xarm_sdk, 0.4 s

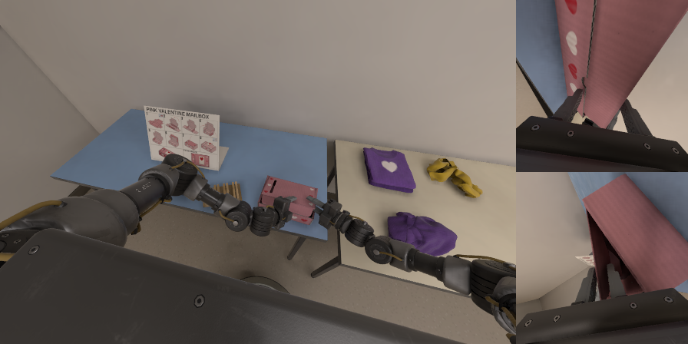R 519 -114 111, 54 82 -21, -36 0 -93, 20. L 478 -43 107, 66 -47 -59, 64 -6 77, 68. Base. Camera 123 17 774, 60 14 -79, 23 -97 0
right.set_servo_cartesian([519.3, -114.5, 110.8, -102.5, 17.1, -37.3])
right.set_gripper_position(157)
left.set_servo_cartesian([477.6, -43.0, 106.8, 127.4, 15.2, 66.0])
left.set_gripper_position(526)
base.move(0.0, 0.0, 0.0)

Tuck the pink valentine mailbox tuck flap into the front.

right.set_servo_cartesian([499.3, -146.3, 119.9, -102.4, 17.1, -37.3])
right.set_gripper_position(155)
left.set_servo_cartesian([477.3, -43.0, 105.9, 127.7, 15.1, 66.1])
left.set_gripper_position(521)
base.move(0.2, 0.0, 0.0)
